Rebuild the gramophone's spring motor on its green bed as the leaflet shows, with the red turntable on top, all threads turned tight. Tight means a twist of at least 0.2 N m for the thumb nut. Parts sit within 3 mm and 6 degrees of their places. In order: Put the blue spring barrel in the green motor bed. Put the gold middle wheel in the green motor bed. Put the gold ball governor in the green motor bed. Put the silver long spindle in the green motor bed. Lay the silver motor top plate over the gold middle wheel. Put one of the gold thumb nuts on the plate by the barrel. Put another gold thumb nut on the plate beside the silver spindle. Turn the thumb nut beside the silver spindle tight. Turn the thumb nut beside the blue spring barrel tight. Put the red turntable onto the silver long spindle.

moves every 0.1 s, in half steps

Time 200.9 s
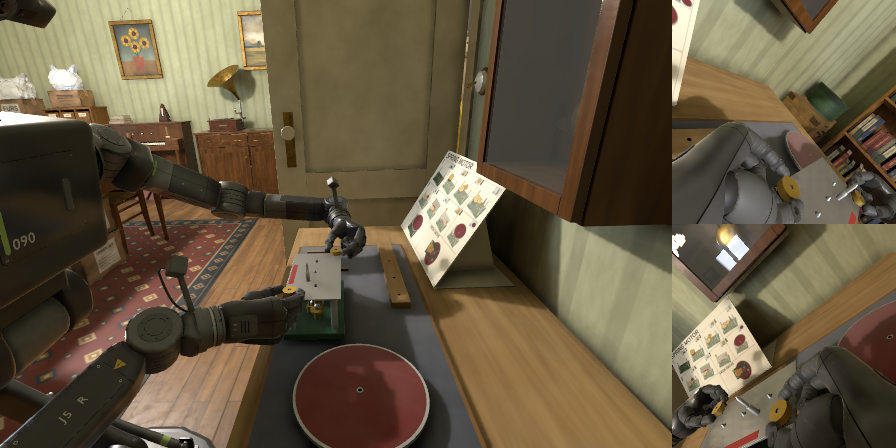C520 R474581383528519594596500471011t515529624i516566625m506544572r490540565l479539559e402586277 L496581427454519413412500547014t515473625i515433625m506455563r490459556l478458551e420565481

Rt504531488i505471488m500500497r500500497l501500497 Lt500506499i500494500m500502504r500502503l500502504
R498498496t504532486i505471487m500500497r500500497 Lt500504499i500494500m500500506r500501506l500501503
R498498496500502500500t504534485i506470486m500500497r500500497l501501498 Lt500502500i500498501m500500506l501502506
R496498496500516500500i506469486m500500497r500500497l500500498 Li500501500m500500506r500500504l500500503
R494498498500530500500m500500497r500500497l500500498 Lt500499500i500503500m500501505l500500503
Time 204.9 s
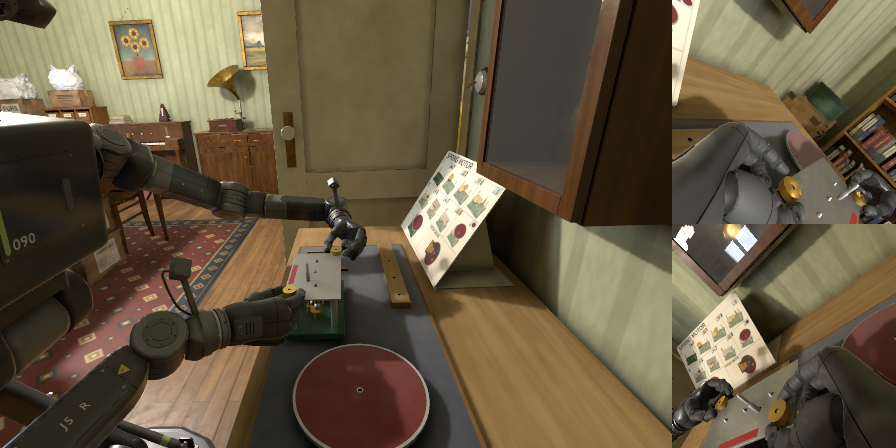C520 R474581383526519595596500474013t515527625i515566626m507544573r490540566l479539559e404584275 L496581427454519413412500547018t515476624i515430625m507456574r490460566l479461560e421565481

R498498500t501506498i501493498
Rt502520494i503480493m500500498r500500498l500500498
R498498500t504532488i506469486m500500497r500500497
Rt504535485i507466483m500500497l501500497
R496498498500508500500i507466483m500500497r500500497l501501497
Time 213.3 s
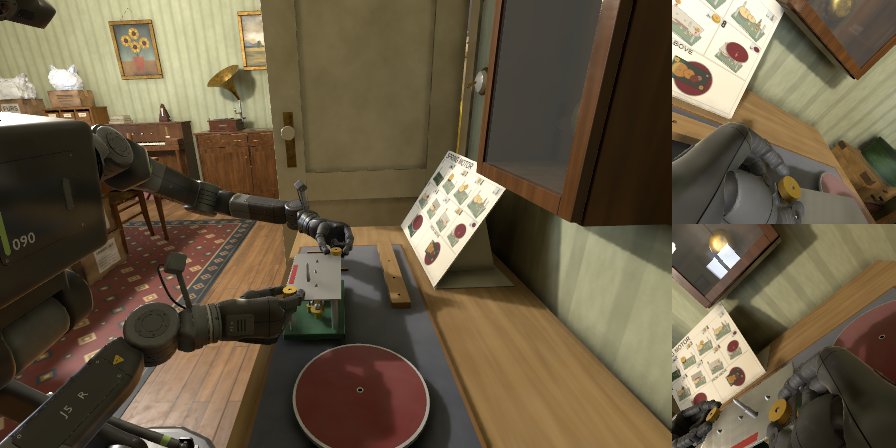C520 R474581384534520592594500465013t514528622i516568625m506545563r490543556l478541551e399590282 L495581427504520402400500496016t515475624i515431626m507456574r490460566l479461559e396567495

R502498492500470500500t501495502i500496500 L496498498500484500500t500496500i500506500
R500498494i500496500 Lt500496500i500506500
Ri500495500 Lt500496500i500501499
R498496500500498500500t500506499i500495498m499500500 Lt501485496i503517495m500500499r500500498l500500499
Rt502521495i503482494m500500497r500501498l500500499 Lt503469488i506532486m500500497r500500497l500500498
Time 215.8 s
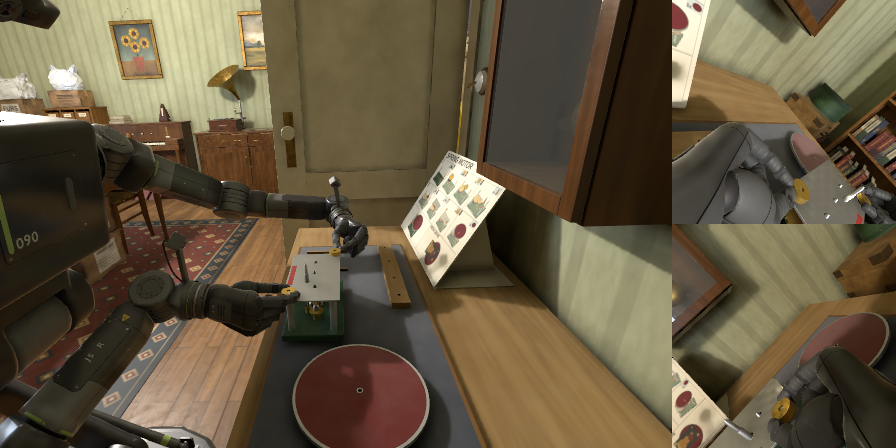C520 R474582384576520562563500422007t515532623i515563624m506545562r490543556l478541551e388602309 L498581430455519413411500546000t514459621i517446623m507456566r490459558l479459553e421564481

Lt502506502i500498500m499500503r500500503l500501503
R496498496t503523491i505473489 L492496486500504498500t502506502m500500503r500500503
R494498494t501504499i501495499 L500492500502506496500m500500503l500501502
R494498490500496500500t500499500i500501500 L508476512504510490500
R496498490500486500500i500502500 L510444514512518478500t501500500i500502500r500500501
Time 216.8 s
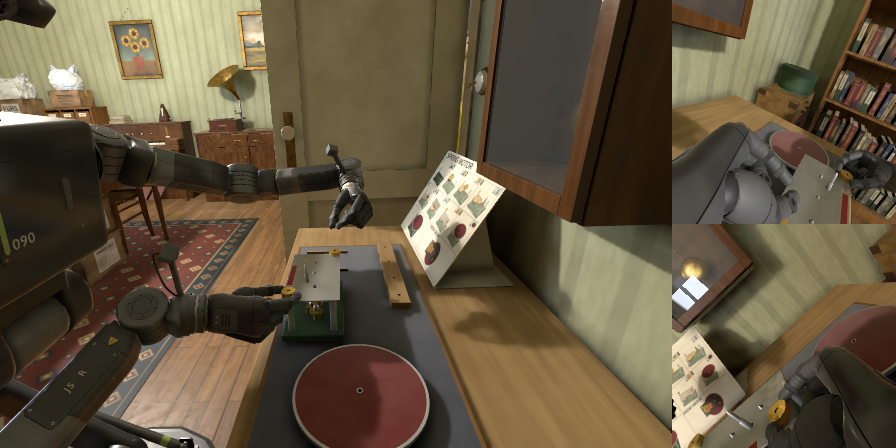C520 R473581382557520580581500442014t515527623i515567625m507545562r490543556l478541551e392598294 L496565426445554436433518572001t515465624i516442625m506456574r490460566l479461559e431552479

R502498496500468498500i500500499 L464482438520530462500m500500501
R504498496500468500500i500498500 L462488436520528462500
R504496494500470500500 L462488436520528462500
R500496496500480500500t500500501i500500501m500499512r500497510l501498508 L474490456514520474500
R498498496t501509499i501492498m500499509r500498508l501498507 L488492480
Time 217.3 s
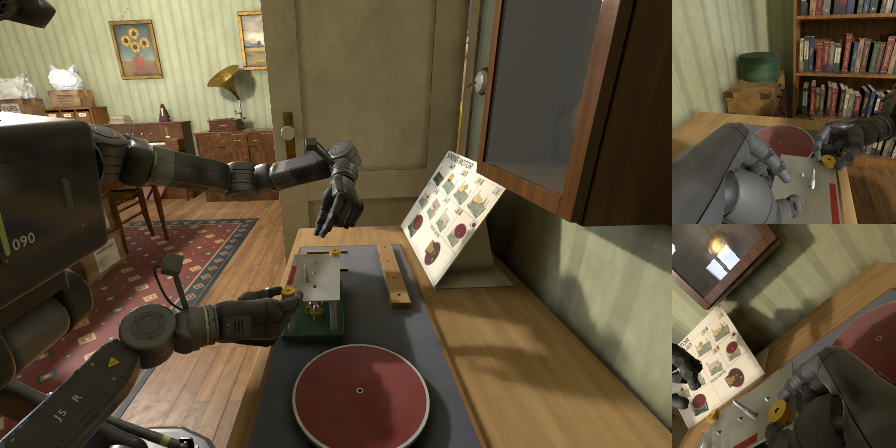C520 R473581382539519590592500461014t515527623i515566625m507544565r490542557l478541553e398590281 L489564414452576457456522587005t515468624i516439626m506456574r490460566l479461560e432551479

Rt502516496i503485495m500500504r500499504l501499503
Rt501513497i501488496m500500497r500500497l500500498
Rt501507499i501494499m500500498r500500498l500500498 L496496494502502496500
R498498498500498500500t500501500i500499500m500500501r500500501l500500501 L488494478508510486500
R498498498500496500500t500499500i500501500m500500502r500500502 L480490460512518476500
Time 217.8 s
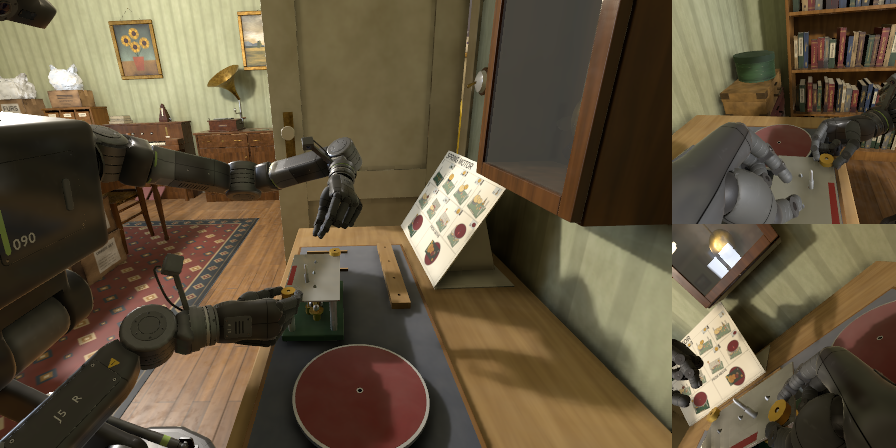C520 R473581382537520591593500462012t515528624i516566625m507544569r490541562l478540556e398590280 L487563411455581462462521590005t515468625i516439626m506456574r490460566l479461560e432551478

R498498498500494500500m500500502r500500502 L474490450514522472500
R500498498500494500500 L474490448516522472500
R500498498500494500500t500501500i500499500m500500501 L474490450516524470500
R498498498500494500500 L472492450516524470500
R498498498500494500500 L472496448514524470500
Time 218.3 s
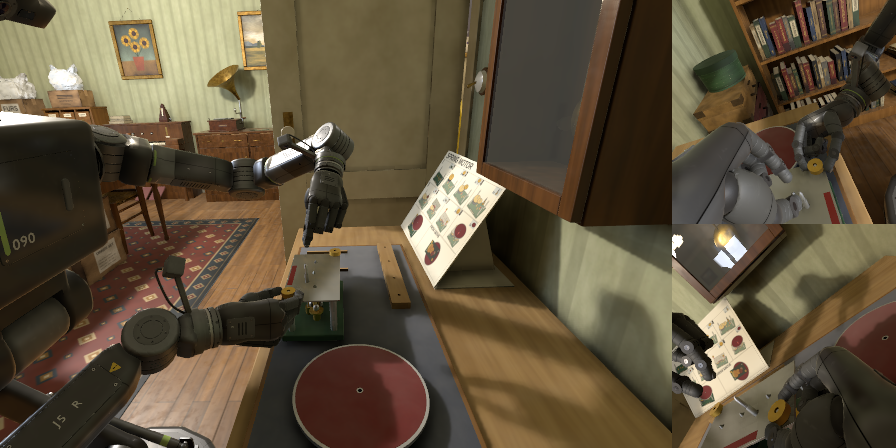C520 R473581382532520593594500467013t515527624i515567625m507544571r490541563l478540557e400588278 L481562400472594481486515598005t515468625i516439626m506456574r490460566l479461560e436548475

L470502446514522470500
R500498500500494500500t500502499i500498500 L470512444514522470500
R500498500502494500500 L468518444516522470500
R500498498502494498500 L468526444516522472500e514498478
R498496498500496500500i500498500 L470532448512520474500
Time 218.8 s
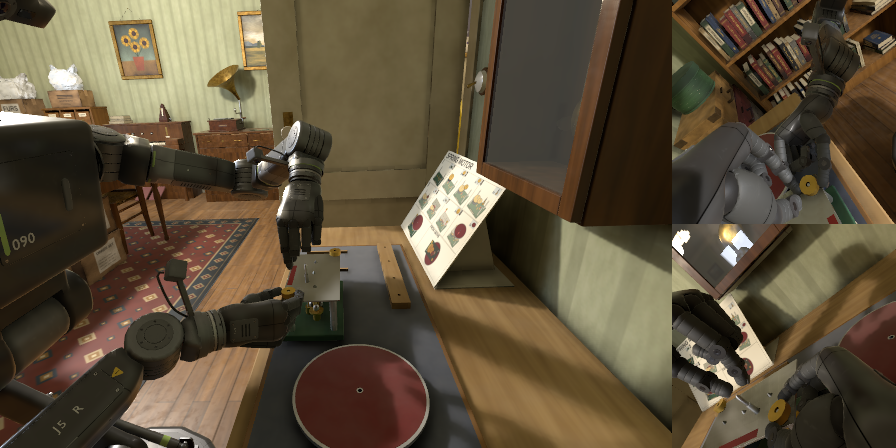C520 R473581382528519594596500471012t515528623i515566625m507544571r490541563l478540557e401586276 L475567386495600498508503600005t515468625i516439626m506456574r490460566l479461560e439548469

R498496498500494500500 L480542468508514484500
R500498500500494500500t500502500 L490542486
R500498500i500497499 L496528498
hold
hold
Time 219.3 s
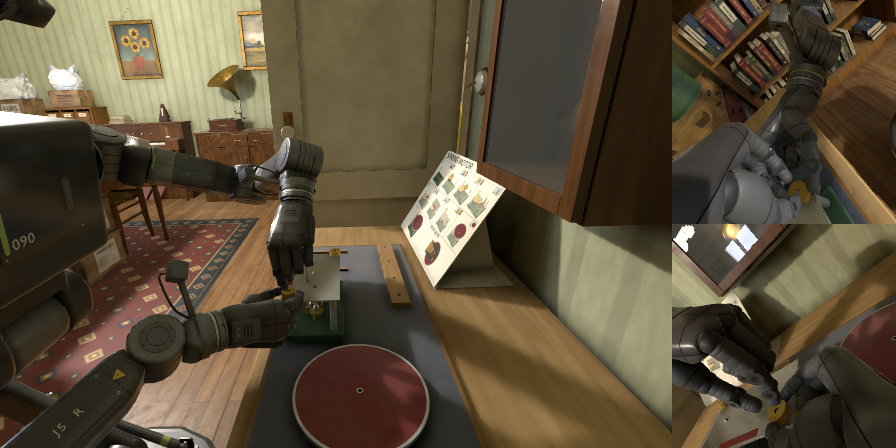C520 R473581382525519595597500474012t515528624i515566625m507544571r490541563l478540557e402585275 L473575383500600500512500599005t515468625i516439626m506456574r490460566l479461560e439551467

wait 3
R498498502i501497499 L498498502
hold
R498498502
hold
Rt500502499
hold
L498500500500500498500
L500506500
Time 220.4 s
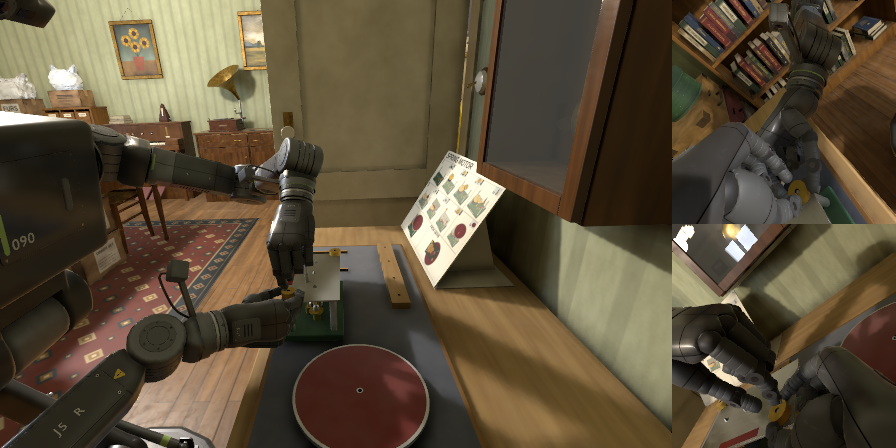C520 R473581382525519595597500474012t515528623i516566625m507544571r490541563l478540557e402585275 L473575384500600500512500599005t515468625i516439626m506456574r490460566l479461560e439551468

L500514498
Rt500502500i500497499 L500516498
L498514498
L498510500
L498510500
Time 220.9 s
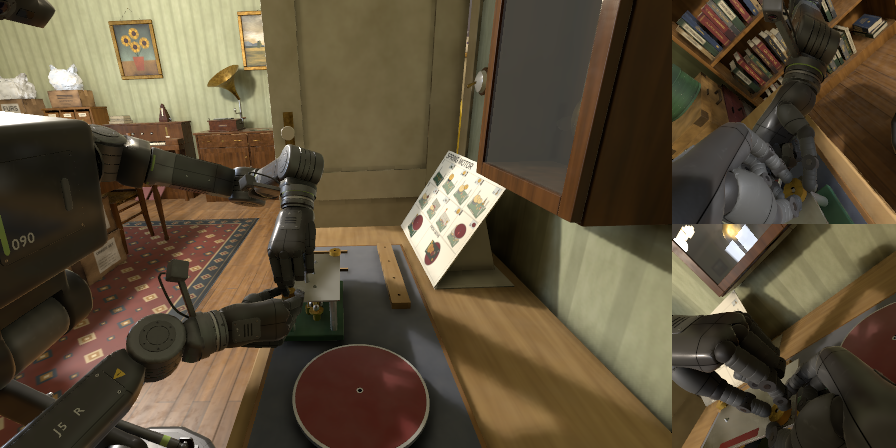C520 R473581382525519595597500474012t515528623i515566624m507544571r490541563l478540557e402585275 L474578383500600500512500599006t515469625i516439625m506456574r490460566l479461560e439552468

Ri500497500 Li500499500
Rt501499501i500501501m499500503r500500503l500499503 Lt500499500
Rt501511498i501489498m499500502r500500502l501500501 Li499498500
Rt503524492i504476491m500500498r500500499l501500499
Rt504533486i506468485r500500497
Rm500500497l501500497
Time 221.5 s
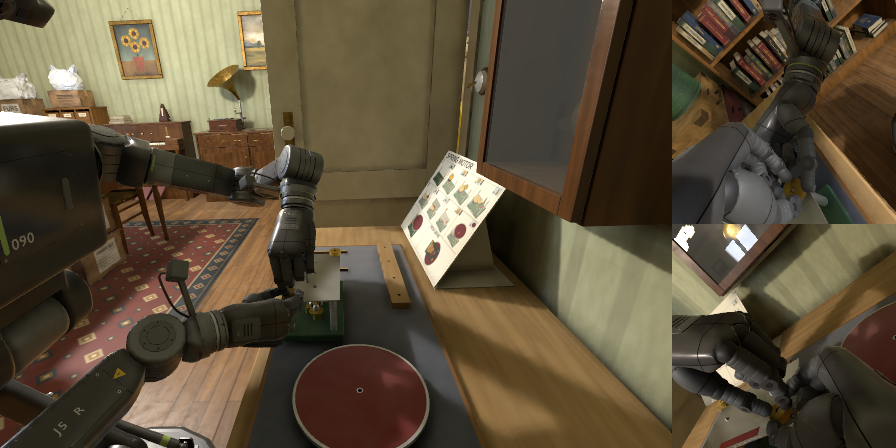C520 R473581383525519595597500474009t515531623i515565625m507544570r490540563l479539557e402585275 L474578383500600500512500599006t515468624i515439625m506456574r490460566l479461560e438553468

R498498500500508500500t504533486i506467485m500500497r500500497 L498508500500510500500
R496498500500518500500i506468485m500500497l500500498 L498508500500526500500t500499500
R494498500500526500500m500500497r500500497l500500498e476534536 L498508500502536500500
R494498500500528498500m500500497r500501497l500500498 L496508500502540500500i499498501
R494496500500528498500 L496508500502540500500
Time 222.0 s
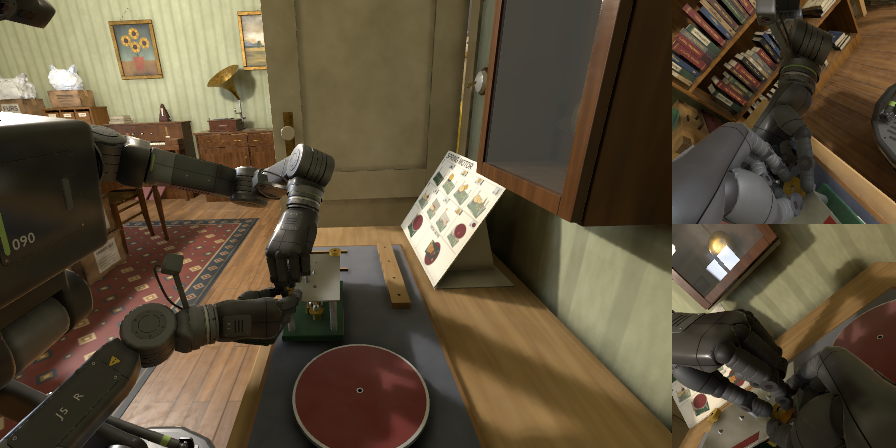C520 R473581383541519589591500458007t515532623i516565625m506544566r490541559l479539554e398591282 L474578383501600499536500593006t517468624i515437626m506456574r490460566l479461560e441552464

R494496498500528500500m500500497r500501498l500501498 L496508500500542502500t497500500
R494496498500528500500 L498508500500542502500i500501500
R494496498500528500500 L498508498500540500500
R494498496500530500500t504530486i505466484m500501499r500501498l500501499e474526556 L498508498502540500500t496500500i501503499
R494498496500530498500 L498508498502542500500t495500500i500504499
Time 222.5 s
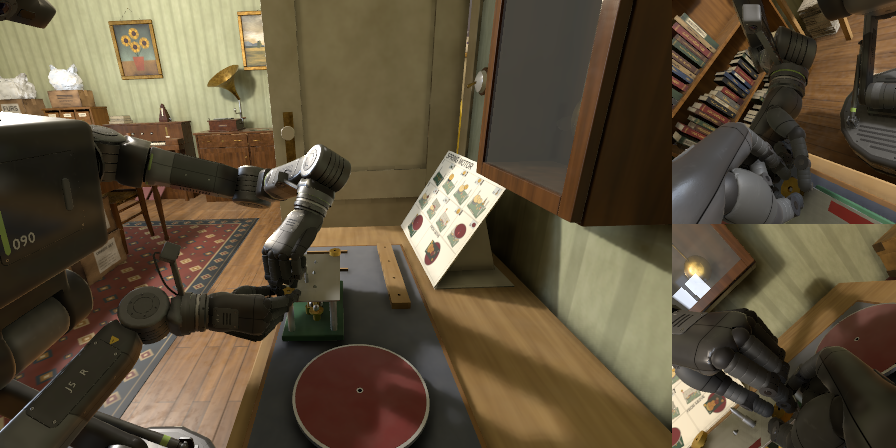C520 R473581384560519577579500439007t514533623i516566625m506544563r490542557l478541552e391598295 L473578384500600499565500576008t517469625i515435626m506456574r490460566l479461560e445550457

R494498496500530498500 L498508496500542500500i501505499
R492496496500530500500 L498504496500540500500t496498499i501506499
R488496492500524500500 L496500498500532500500i501507498
L496498498t498495499i501508498
R490496490 Li501508498
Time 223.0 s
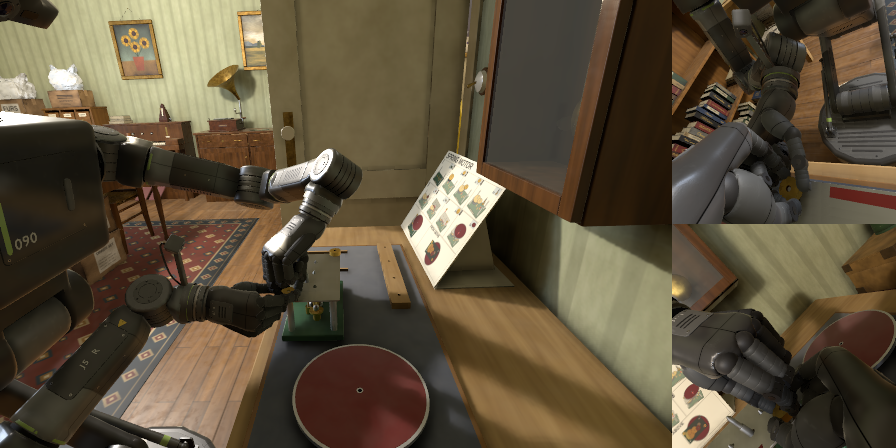C520 R474581384572519566568500426006t515533623i517564625m506545563r490542556l478541551e387602307 L474579384500600499582501557011t513471625i515435626m506456574r490460566l479461560e447549450

Lt499494499i501509498
Lt500493498
Rt503521492i503477490r500501500 Lt500497498i501506498
Rt501506498i501493498r500501500 Lt501501498i501502498
Rt500499500i499500500r500499500 Li501501498
Rt499499500i499501500r500499500 Lt501501499
Rt500500499i500501500 Lt501501500i500500499
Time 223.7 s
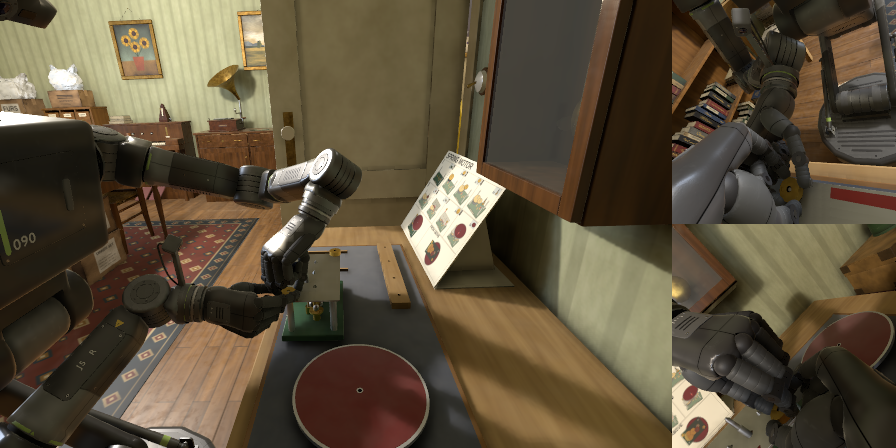C520 R473581383573519566567500426011t515530624i517567626m506545563r490542556l478541551e386602307 L473579383500600499582500557013t514474623i516435624m506456574r490460566l479461560e447549450

Rt500500499i500501499 Li500499499
Rt500498499i500503499 Lt502501500i500498500
Lt502499500
Ri500502500 Lt501493499i500504500m500500498r500500499l500500499
Rt500498500i499499500m500500501r500500501l500500501 Lt501485497i501513497m500500497r500500497l500500497
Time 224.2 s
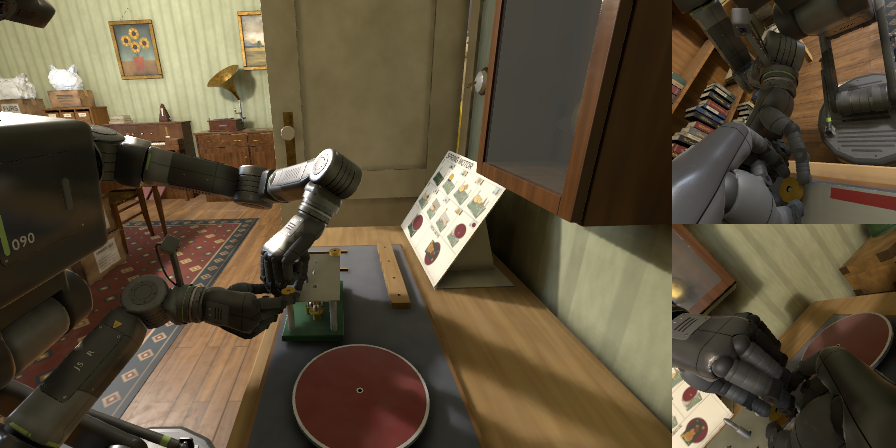C520 R473581383573519566567500426015t515528623i517570625m506545563r490542556l478541551e386602307 L473579383500600499582500557013t515473623i516434624m506456574r490460566l479461560e447549450

R500498500500498500500t500497501m500499505r500500503 L498498498500496500500t500499500i500499500m500501500r500499500l501500500
R502498498500486500500i498499500m500498507r500499504l501498505e516492468 L498498498500480500500t501492499i501505499m500500499r500499499l501500499e494498518
R502498496500474500500t500498501m500498508r500499507l500499503 L498500500500464500500t501488497i501509498m500500497r500500497l501500497
R502498494500468500500t500499501i499501500m500500506l501498504 L498500500500454500500t501491498i501506499m500500497r500500497l500500497
R502498494500468500500m500501504r500500504l501499503 L498500498500452500500t501494499i500504499m500500497r500500497
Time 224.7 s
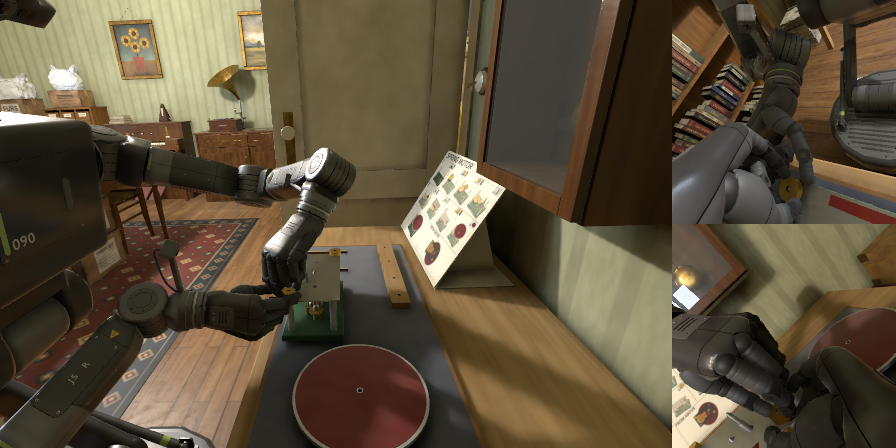C520 R473581383563519575577500436017t515524624i515569625m506542572r490540563l478540555e390600298 L473579384500600500568500573010t514471624i516435624m507456570r490460562l479461556e445549455

R502498494500466500500m500501502e530468428 L498500498500450500500t502498500i500501500m500500497r500500497l500500498
R502498494500466498500m500501502r500500502l500500502 L500500498500450500500m500500497r500499498l500499498
R502498496500466500500 L498500500500452500500i499500500
R502498496500468500500l500500501 L498498500500454498500t502498500i499500500m500500501l500499500
R504498496500466500500l500500501 L498498500500454498500t502499500i499499500r500500501l500500502
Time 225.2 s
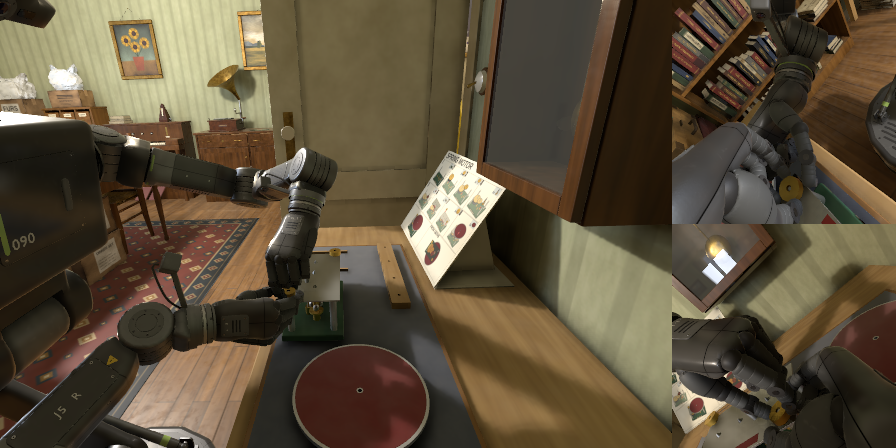C520 R473581383539519590592500460018t515524624i515570625m507544574r490541566l479539559e397591282 L474580383500600500532500595012t514472624i515434625m507457567r490459560l479460554e441552464

R504498496500470500500e536452448 L498498500500456500500t502499500m500500503r500500502
R502496496500482500500 L498498500498472500500i500499500r500500503l500501502
Lt500499500m500500503
R498500500500498500500 Ll501500502
Lt500503500i500498501m500500502r500500502l500500502
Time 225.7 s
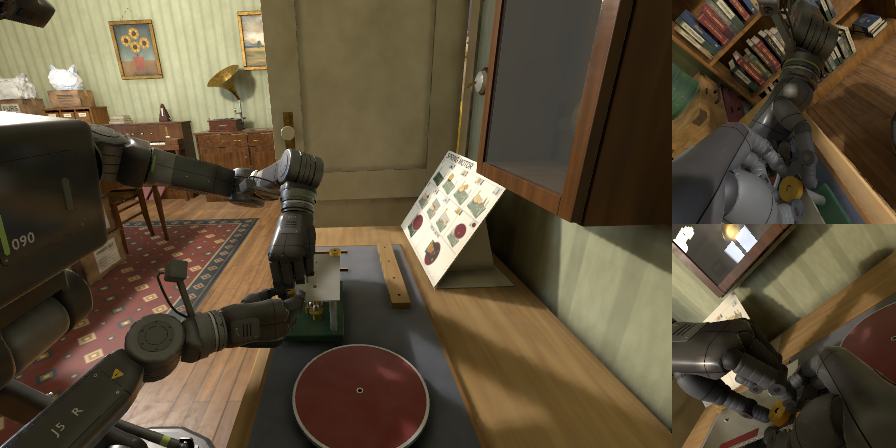C520 R473581382526519595596500474018t515524624i515570625m507544574r490541566l479539559e401585275 L474580383500600500512500599013t515473624i515433625m507457571r490459563l478461556e438553468

R498498500 Lt500503500m500500502
Ri500501500 Lt499501500m499500503r500501503l500501502
Rt501505500i500496500 Lt500495500i500505500
Ri500496500
Rt500505500 Lt500495500i500506500
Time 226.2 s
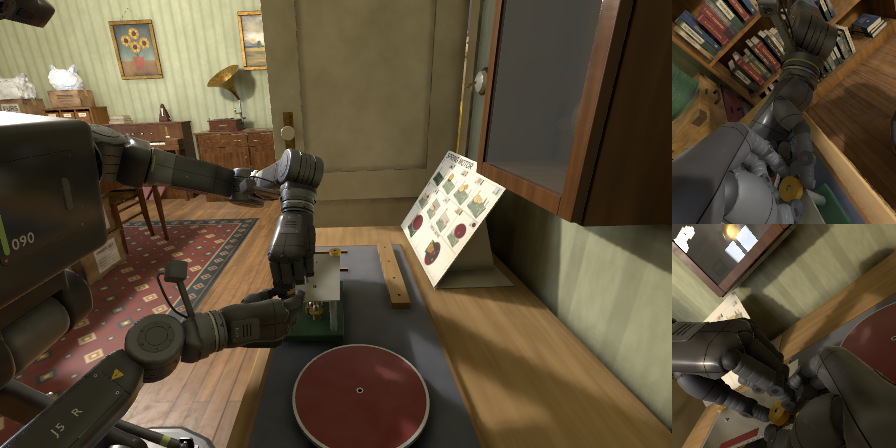C520 R473581382526519595597500474015t515526624i515569625m507544574r490541566l479539559e401585275 L474580383500600499513500599012t515473624i516434626m506457574r490460566l478461559e438553468

Rt500504500i500496500 Lt500498499i500502499
Rt500499500i499500500 Lt501484495i502516495m500500498r500500498l500499499
Rt501513496i502486496m500500498r500500499l500501499 Lt503471489i505528488m501500497r500500497l501500497
Rt503526490i505474490m500500497r500500497l501500497 Lt504464484i506534483l501499497
Rt504534485i506467485m500500497 Lm500500497r500500497
Rm500500497r500500497l501501497 L498498498502510500500i507534483m500500497r500500497l501499497
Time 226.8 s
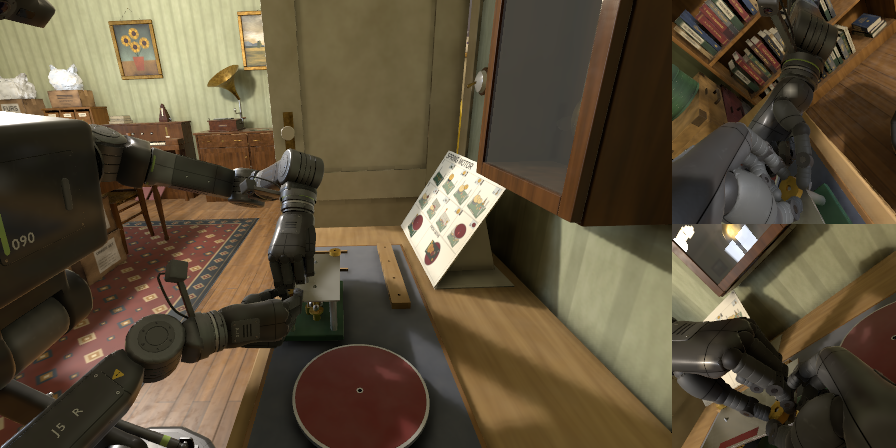C520 R473581382525519595597500474009t516531624i518565625m507544572r491541564l479539557e401585275 L474580383500600499513500599008t515470624i516437625m507457571r491460563l479461556e438553468

Ri503468485m500500497r499500497l501501498 L498498498502524500500m500500497
Rm500500497l500500498 L498500498502536500500m500500497r500500497l500500498
R498498498500504500500m500500497r500500497l500500498 L498500498500540500500m500500497r499500497l500500498
R498500498500510500500m500500497l500500498 L496500498500540500500
R496500500500518500500 L496498500500540500500t499465484m500500497r500499498l500499498
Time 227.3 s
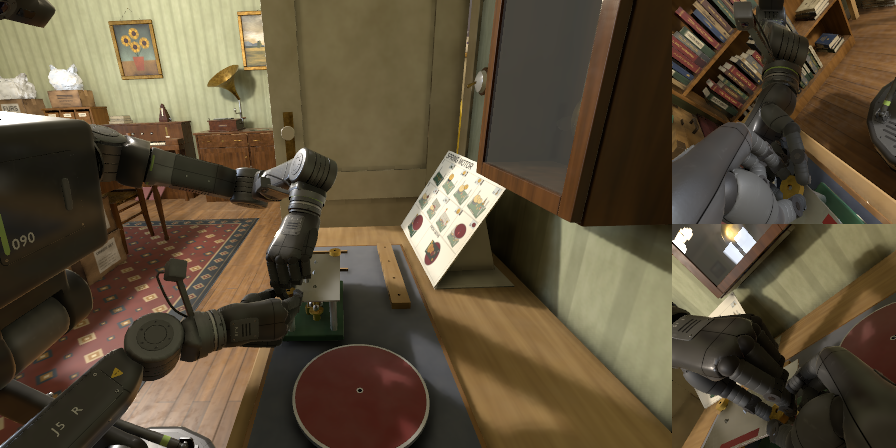C520 R473581382527519594596500473009t515531624i515565625m507544568r490540560l479540554e401586276 L474580383501600500536500593008t520470624i515437625m507457567r490460559l479460553e441552462

R494500500498526500500m500500497r500501497l500501498 L494500500502542502500
R494500500498530500500 L496500500500542500500t496466484m500499498r500499499
R494500502500530500500e472538552 L500498498500540500500
R496498504502530500500m500501498r499501499l500501499 L500498498500538500500m500499499r499499499l500499499
R496498506500532500500 L500498498500536500500t494467485m500499499
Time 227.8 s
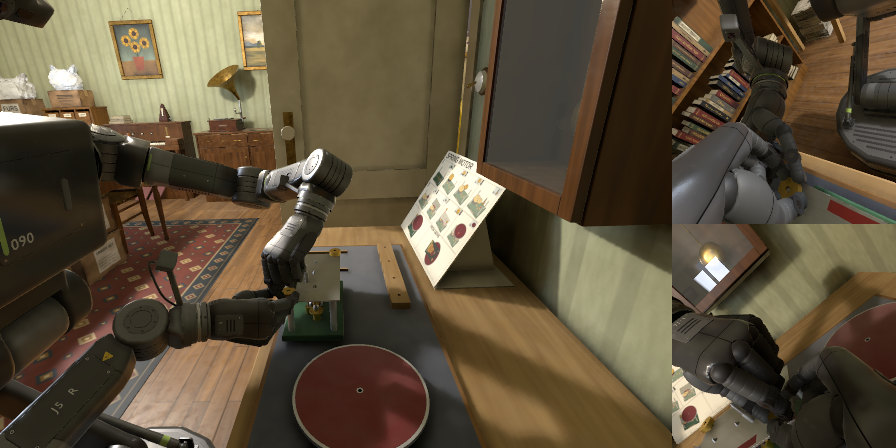C520 R472581382547519586588500453008t515532623i515565625m507544564r490541557l478541552e394595287 L473580383500600500566500576007t522469624i515438625m507456564r490459557l479459552e445550455

R496498506500532500500 L500498498500534500500
R496498504500524500500r500501499 L504498496500526498500r500498499e512484480
hold
Lt492469486i506533483
hold
hold
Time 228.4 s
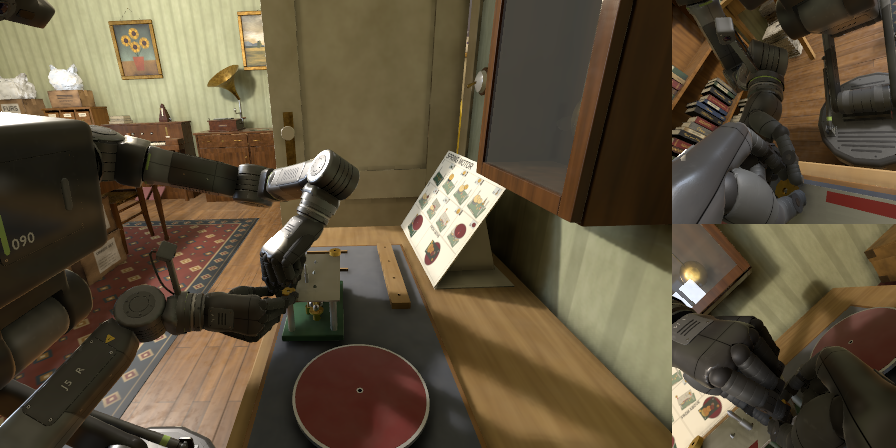C520 R472581383561520577578500437008t514532623i515566625m507545563r490543556l478542551e389599297 L473580384500600500580500560005t522467623i516439625m507455563r490457556l478458551e447548452

Ri506466484
Lt491470486
R502500498
hold
L504498492t489470486
R502498496
R502498496500502498500
hold
Rt506532486i505465483 Lt492478491i503525489
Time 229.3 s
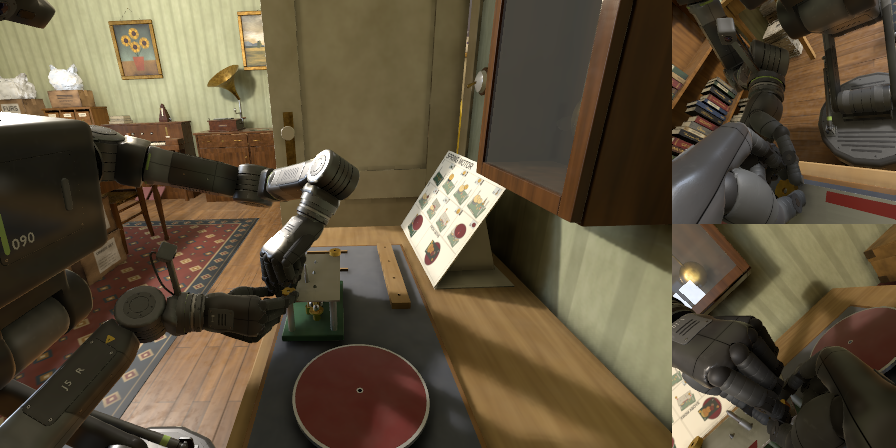C520 R472581382562519576578500437008t515532623i517566625m507545563r490543556l478542551e389599297 L473580384500600500580500560005t521467623i517439625m507455563r490457556l478458551e447548452

Lt497494498i501508498
Rt506533485i506464482 Lt500501500i499499500
Lt499501500i496498500
Lt498501500i498498500
Lt498501500i499498500
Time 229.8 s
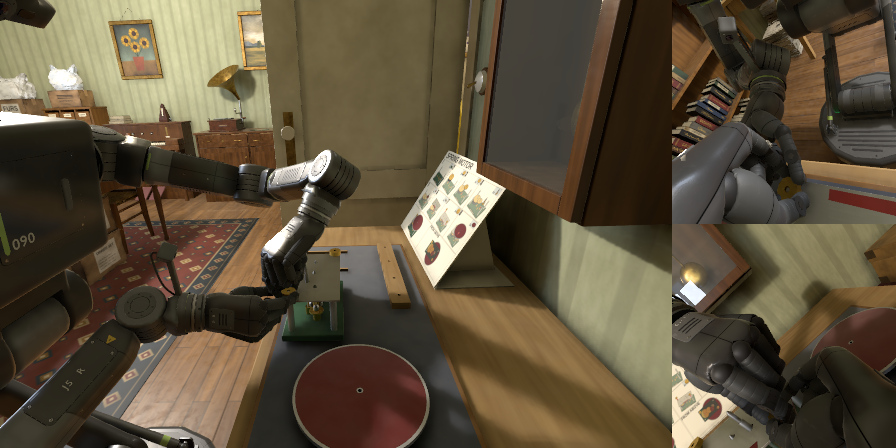C520 R473581382562519576578500437009t516531624i515565625m507545563r490543556l478542551e389599297 L473580383500600500580500560010t524471624i517435626m507455563r490457556l478458551e447548451

Lt497503500i499497500
Li500497499
Lt498502499i500498499
Li500500499
L498498500500496500500i500501500
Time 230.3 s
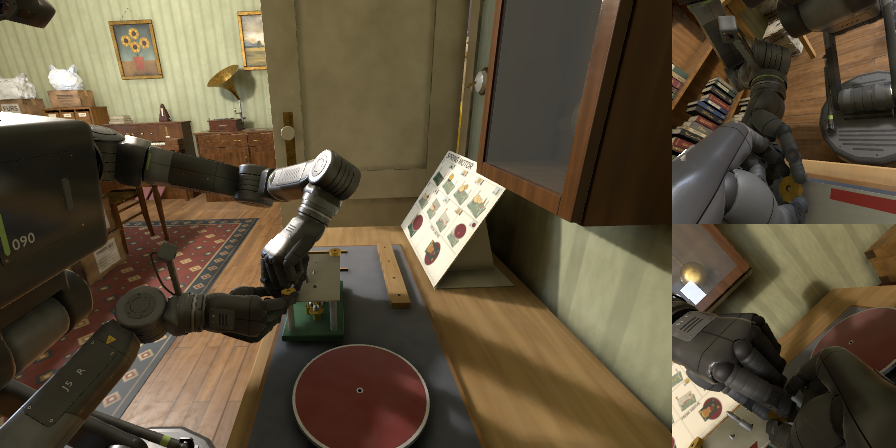C520 R473581382562519576578500437009t516531624i515565625m507545563r490543556l478542551e389599297 L474580383500600500580500560015t521474623i516433624m507455563r490457556l478458551e447548451

L498498500500482500500m500500501
L500498500500466500500t499500501i500500501m500501504r500501502l500501501
L500496498500456500500t496501501i499499500m500502507r500502506l501502505
L500498498500454500500t496501501i499498500m500502507r500501504l500501504
L500498498500454500500t496501501m499500506r500503504l500501503
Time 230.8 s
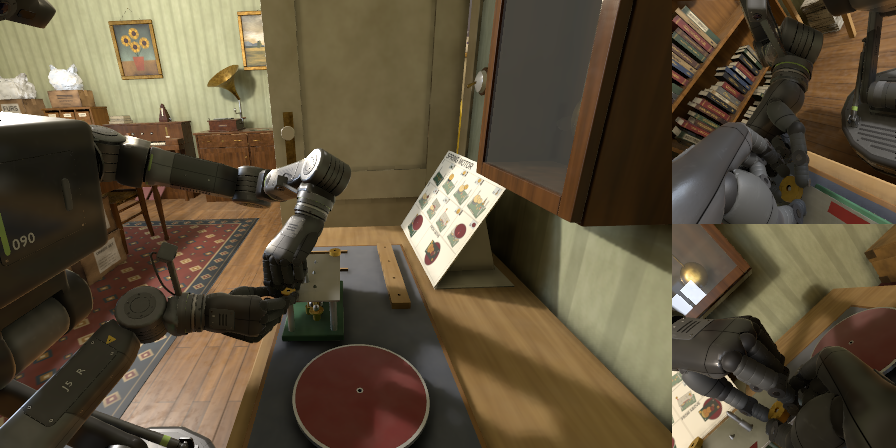C520 R473581382562519576578499437009t516531624i515565625m507545563r490543556l478542551e389599297 L474580383500600501557500582015t517475624i515432625m507457570r490459561l478460555e445550457

L500498500500458500500t497499501i499502501m499500505r500501506l500501505
L498498500500474500500t498496500
L498498498t499495500i500504500
Lt500495500i501507500
Rt504534484 Lt500501500i501507500
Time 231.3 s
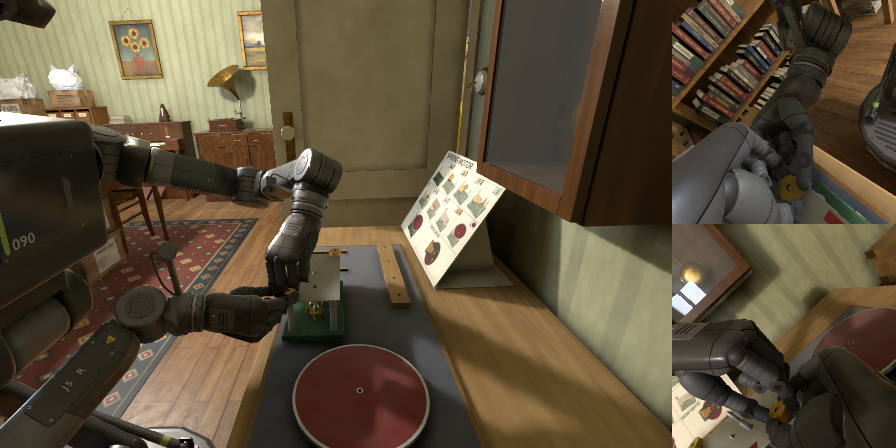C520 R473581382562519576578499437009t516531624i515565625m507545563r490543556l478542551e389599297 L474580383500600501544500590011t515472625i515435626m506457574r490460566l478461560e442551461

Lt501491498i501509498r500500499
Lt502476492i503522491m500500498r500500497l501500498
R500500498 Lt504463484i506533483m500500497
R500500498500504500500 L498498500500502498500t505461482i507535481r500500497l501499497
R498500498500512500500 L498498500500510498500t505461482i507536481m500500497r500500497
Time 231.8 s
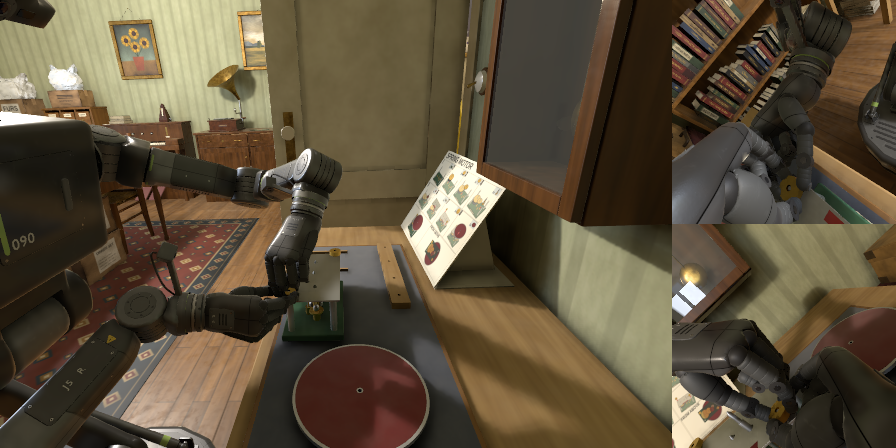C520 R473581382563519576577500436009t515531624i515565625m507545563r490543556l478542551e389600297 L474580383500600500545499589008t514471624i516437625m506457571r490460563l479460557e442552461

R498498500500520502500e490512540 L498498500500520500500i507536481m500500497r500500497l501500497
R496498500500528502500 L498498498500526500500m500500497r500500497l500500498
R496500502500530500500 L498498498500530500500m500500497r500500497l500500498
R496500502500532500500 L498498500500530500500m500500497l500500498
R498500502500532500500e488508564 L498498500500530500500m500500497r500499497l500499498
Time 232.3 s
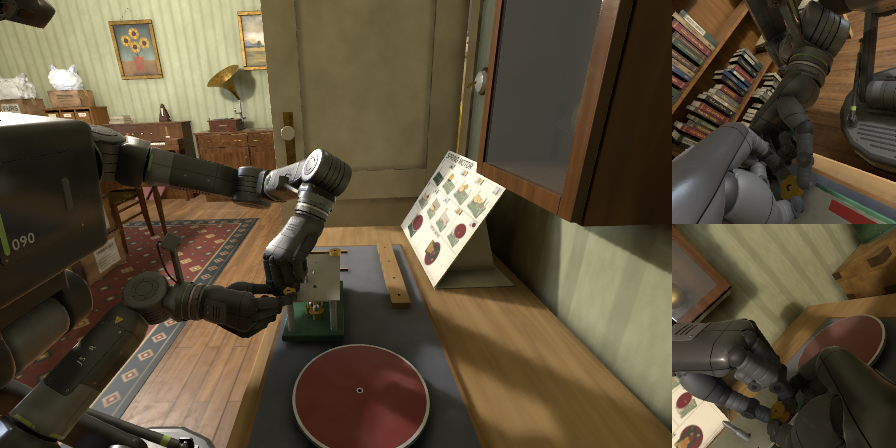C520 R472581383578519560561500421009t515532623i515565625m507545563r490543556l478542551e385603310 L474580383500600500564500577008t517470624i515437625m506457567r490460559l479460553e445550456

R498500502500534500500 L498498500502530500500
R498500504500532500500 L498498500502530500500m500500497l500499498
R502500506500530500500e500498562 L496498500500530500500
R502500506500526500500e514496544 L496498500500526500500t499462481m500499498r499499499l500499499
R504498504
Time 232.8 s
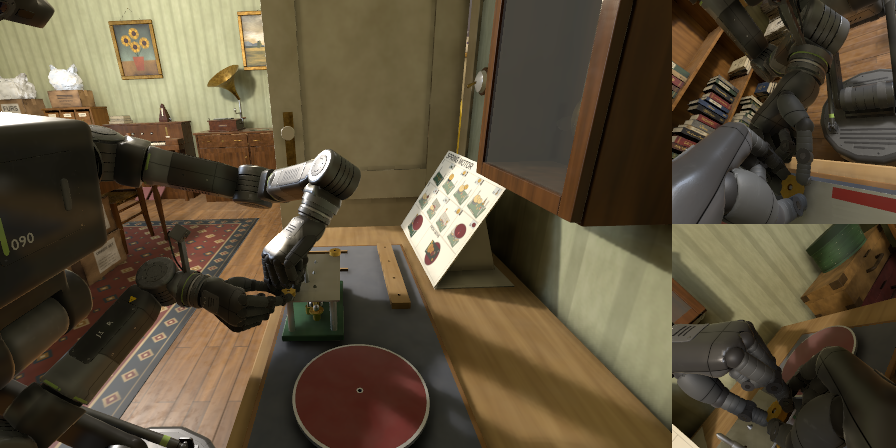C520 R471581383590519540541500409008t515532623i515564625m507545563r490543556l478542551e383603324 L474580383501600500580499560008t521470624i515437625m506456563r490458557l478459551e447549451

R506498502500508500500 L496498500502506502500
Lt497462482m500499500r500499499
hold
Rt506531486i507468484 Lt499464484i507535482
Rt503516495i503483494 Lt497482494i503518494
Rt500499500i500500501 Lt500500499i500499500m500501500r500501500
Ri500501500 Lt500501500
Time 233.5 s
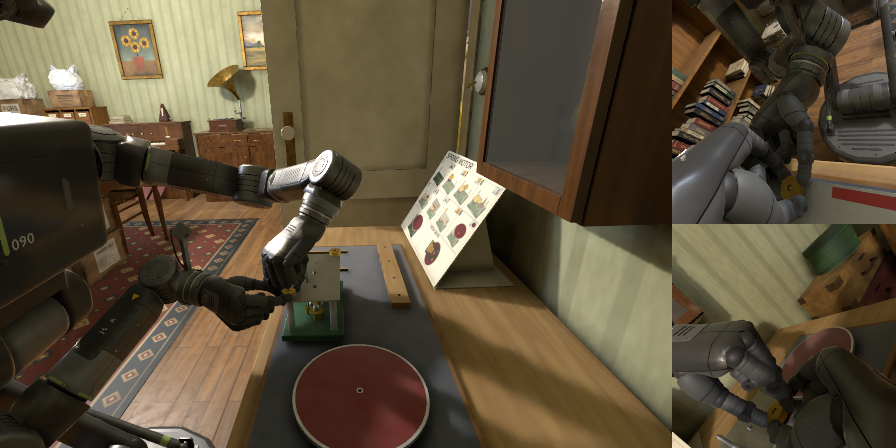C520 R472581383590519539539500408010t514530623i515565626m507545563r490543556l478542551e384603325 L474580383500600500581500559011t521472624i515436626m506455563r490458556l478458551e448548450

Rt500499500i500501500 Lt500501500i500498500
Rt500499500i500502499 Lt500501500i500499500
Rt500499500i500503500 Lt500502500i500497500
Rt500498500i500504500 Lt497505500i500494500m500499504r500501504l500500502
Rt500498499i500501500 Lt496504500i500495500m500501504r500501503l500501503
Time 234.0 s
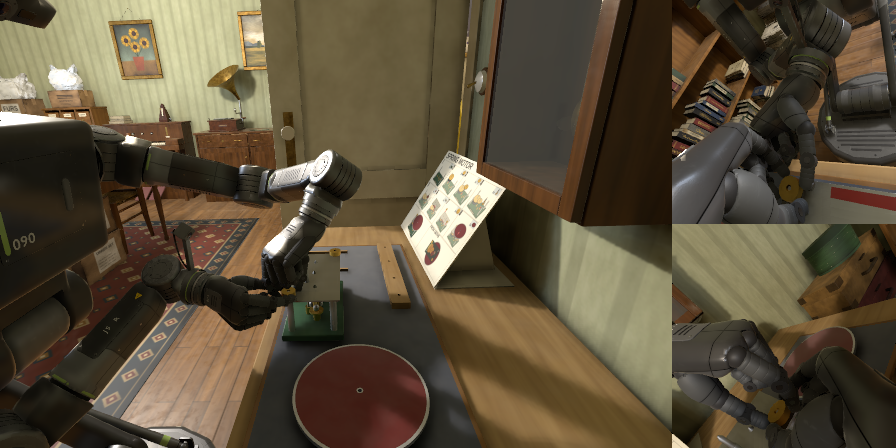C520 R472581383590519538539500408016t514527624i515569625m507545563r490543556l478542551e385603325 L474580383500600500581500559018t519476624i515431626m506456565r490459558l478458552e448548450

Ri500499500 Lt496502500i500498500m500500506r500501507l500501503
Rt501497500i500499500m500499502r500499501l500499501 Lt497500500m500500506l501502505
R490492490500494500500t501496501i500502500m500499505r500497503 L500486498500498500500t498501500i500499500m500500503r500500503
R480480476500488500500m500498507r500498506l501498505 L502466498500492500500t499500500i500500499m500500502r500500502l501501504
R474466450500476500500t500495501i500506500m500499507r500499504l501499504 L506448492500476498500t499503500i500497500m500500502r500500502e504476512
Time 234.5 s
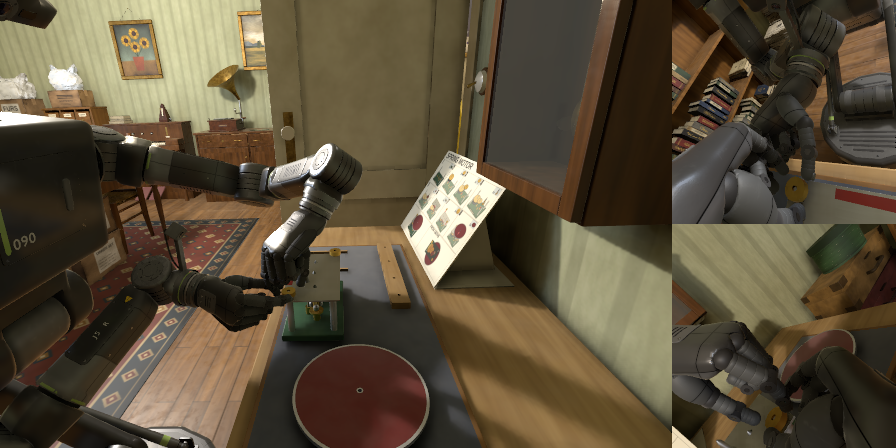C520 R470579380588520543544500410019t515523624i515570625m507543569r490540560l478540554e384603322 L474576383500600500579500562019t516477624i515429625m506456571r490460564l479461558e448547450

R478456424500462500500t500498501i500502501m499500506r500500503l501498504e498492366 L512444488500454500500t500501500i500499500e500476522
R488454410500458502500t500495500i500506500r500500502l500500504e508478342 L518452484500438500500t500505500i500495500m500500502r500500502l500500501
R496458410502460506500t500499500i500501500m500500503r500500502l500500504e514464346 L518464484502432502500t500501500i500499500m500500502
R508468422502472512500t500494500i500505500r500500502e520460380 L518476486504432502500t500506500i500495500
R516480436502484520500t500499500i500501500m500500501r500500502e528464418 L516484488504432502500t500501500i500499500
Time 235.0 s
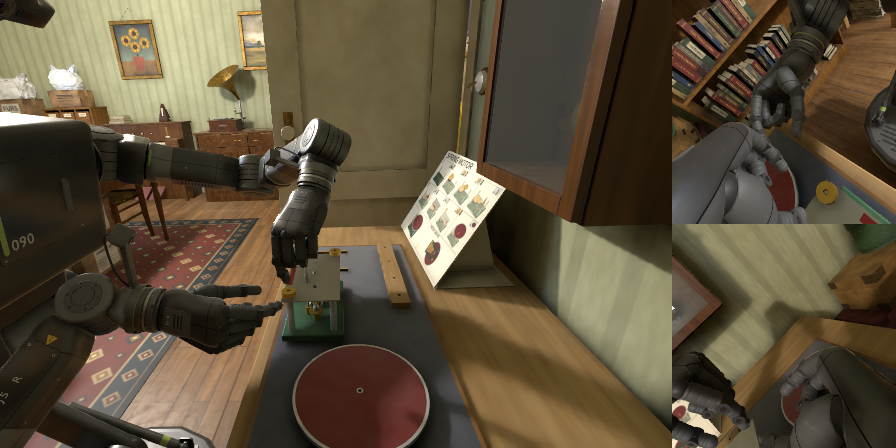C520 R468570360570524567569505427028t515517624i515577625m507543574r490540564l478539559e385598288 L479567379498600503536498593027t515482624i515424625m506456574r490460566l479461559e447543456

R526492448502494524500t500494500i500506500r500500502e534470452 L516488488504432502500t500506500i500495500
R530498454502500528500t501500500i500502500r500500502e538474468 L514492488504432502500t500501500i500498500
R532500456502504528500t500495500i500505500e540476478 L516494488504432502500t500505500i500495500
R532500456502504528500t500498500i500501500 L516498490504432502500t500502500i500498500
R534502456502502530500t500494500i500505500 L514500490504430504500t500506500i500495500
